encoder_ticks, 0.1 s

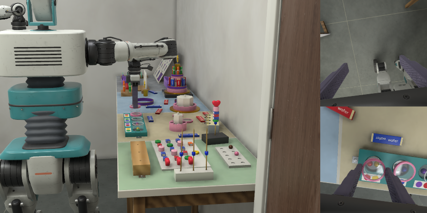R joints 90 65 -101 97 -91 79 -59, 459 -377 80, 0 0 -100, -100 0 0, 58. L joints 120 42 -95 106 -65 98 -115, 406 172 312, 0 0 -100, 0 -100 0, 128. Torso joints 377. Base. Camera -1486 -282 556, 96 -11 -24, -12 -99 0
3071,2789,896,3147,1010,2944,1381,58,3408,2522,965,3251,1311,3162,740,128,377,0,0,2048

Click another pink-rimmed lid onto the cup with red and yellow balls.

3055,2785,892,3138,1003,2927,1378,52,3408,2522,965,3251,1311,3162,740,128,377,0,0,2048
